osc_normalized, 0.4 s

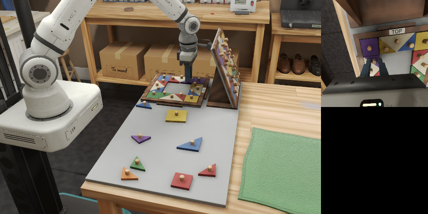R 479 368 943, 0 0 -100, 0 -100 0, 22. Base. Camera 752 -755 1504, -29 80 -52, 95 31 -5

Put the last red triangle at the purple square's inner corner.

[-0.002, -0.016, 0.102, 0.005, -0.003, -0.007, 0.61, 0.000, 0.000, 0.000]
